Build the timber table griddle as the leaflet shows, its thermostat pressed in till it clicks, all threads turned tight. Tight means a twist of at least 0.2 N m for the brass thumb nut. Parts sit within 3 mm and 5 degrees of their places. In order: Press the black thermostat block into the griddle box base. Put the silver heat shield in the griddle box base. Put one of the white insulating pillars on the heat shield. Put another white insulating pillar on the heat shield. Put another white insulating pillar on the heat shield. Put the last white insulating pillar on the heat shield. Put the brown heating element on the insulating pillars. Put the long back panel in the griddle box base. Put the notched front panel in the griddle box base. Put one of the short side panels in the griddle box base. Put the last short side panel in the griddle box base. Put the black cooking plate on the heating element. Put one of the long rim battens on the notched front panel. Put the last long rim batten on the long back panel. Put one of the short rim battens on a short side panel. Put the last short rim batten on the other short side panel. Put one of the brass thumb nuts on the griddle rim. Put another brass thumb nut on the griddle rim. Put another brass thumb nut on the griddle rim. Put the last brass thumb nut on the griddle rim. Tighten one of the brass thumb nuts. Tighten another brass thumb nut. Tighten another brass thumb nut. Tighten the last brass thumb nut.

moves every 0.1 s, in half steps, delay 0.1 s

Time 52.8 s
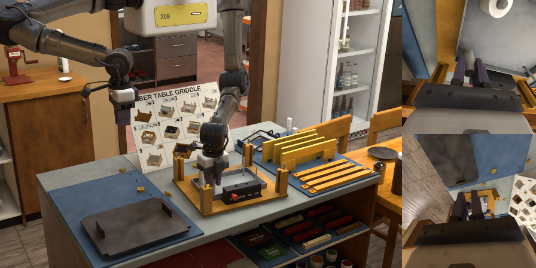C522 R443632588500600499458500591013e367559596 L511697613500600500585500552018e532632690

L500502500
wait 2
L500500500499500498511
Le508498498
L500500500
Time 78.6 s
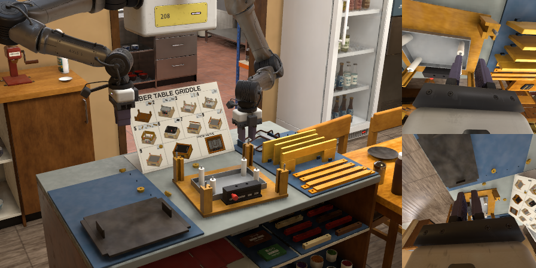C522 R443632588500600499458500591013e367559596 L543673662502600501594497533033e573626739

L521504567505536496540
L521512567506536498537
L520518567506536498500
L521520567506536498500
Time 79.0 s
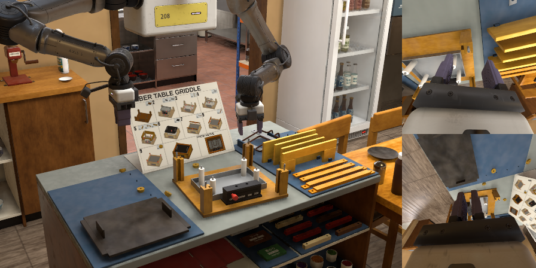C522 R443632588500600499458500591013e367559596 L547674675505600504599494510065e580621747

L521522567508536498500
L521524567508536498500
L521524567506536498500
L521522567506536498500
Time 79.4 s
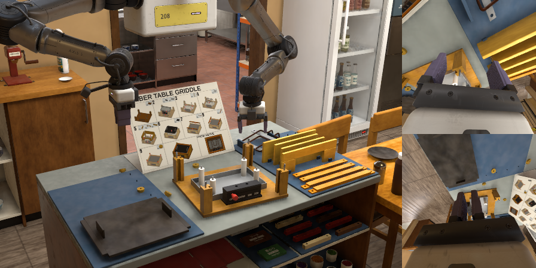C522 R443632588500600499458500591013e367559596 L552679689508599507598493483084e586613755

L520522567508536498500
L519522565508536498500
L520524567508536499500
L521524567508536499500
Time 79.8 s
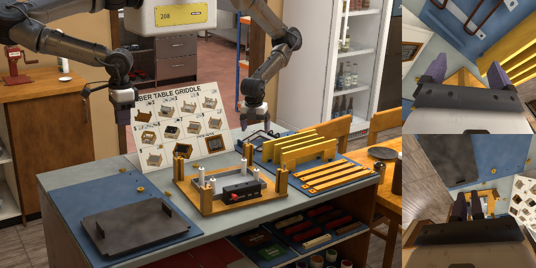C522 R443632588500600499458500591013e367559596 L556684705512599509588493454084e592603763

L521524567508536499500
L521526567508536499500
L519528565508534499500
L517528560508530499500
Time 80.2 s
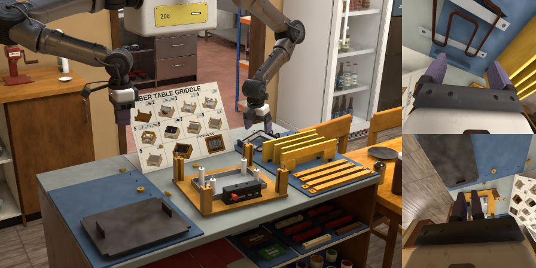C522 R443632588500600499458500591013e367559596 L561689717515598511575496434084e595598766

L514528544506524500500
L509524529504516501500
L504516513
hold
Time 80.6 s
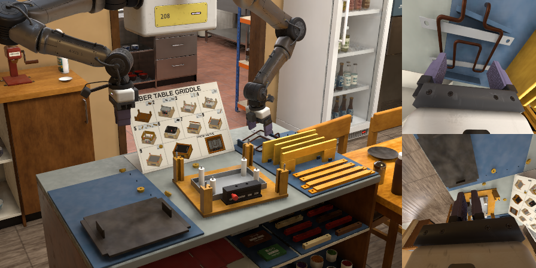C522 R443632588500600499458500591013e367559596 L564695727517598513562499421084e595596768

L500500500500500500500
hold
hold
L501512502
L501528504
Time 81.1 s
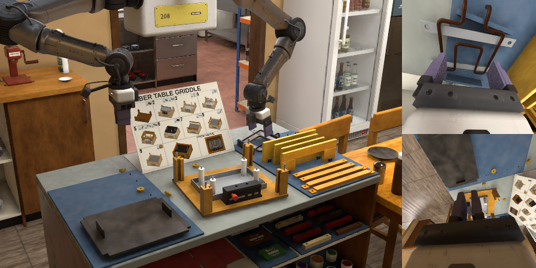C522 R443632588500600499458500591013e367559596 L564696728517598513561500421084e595596768

L504544507
L506550506
L506542506
L506528504
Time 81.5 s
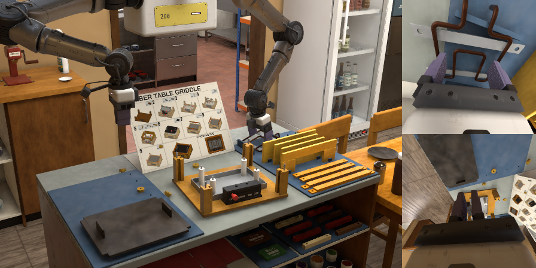C522 R443632588500600499458500591013e367559596 L565704729517598513561500421084e592600767

L503514503
hold
hold
L500500500501500502460
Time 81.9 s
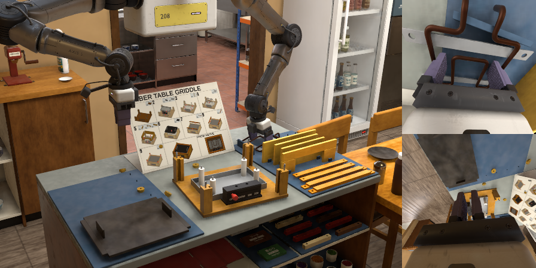C522 R443632588500600499458500591013e367559596 L565708730517598513561500421084e591602767

L500500500503500501460
L502500499500500500460
hold
L500500500500500500460
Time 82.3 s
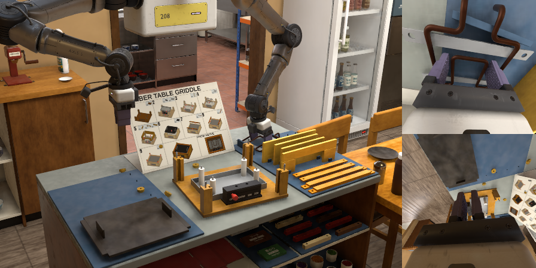C522 R443632588500600499458500591013e367559596 L565708730517598513561500421067e591602767

L500500500500500500460
L500500500500500500490
L500500500500500500490
L500500500500500500490
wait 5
L500486500
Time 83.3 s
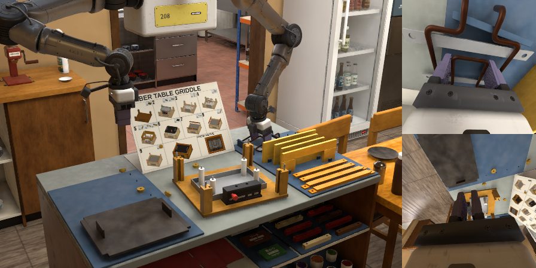C522 R443632588500600499458500591013e367559596 L565708730517598513561500421066e591602767

L500474500
L500464500e517478501
L499456498
L498436494500502500500
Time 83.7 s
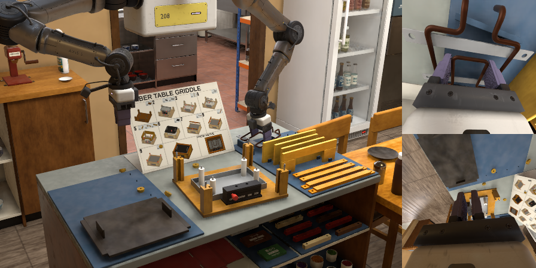C522 R443632588500600499458500591013e367559596 L565702730517598513561500421066e593599767

L496414489503506501500
L491402473503514503500
L487404458501520504500
L478420446502528506500
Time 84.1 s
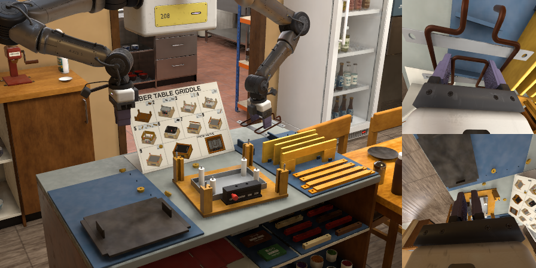C522 R443632588500600499458500591013e367559596 L564684726516598513555502417066e599590768

L475438437502532508500
L471460430502536508500
L470476428502536508500
L470488428502538508500
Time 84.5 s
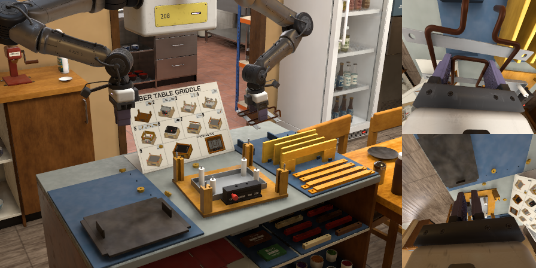C522 R443632588500600499458500591013e367559596 L558672712514598511533506406066e601591763

L472496425502538508500
L472504425501538508500
L470506426501536508500
L470504428500536506500
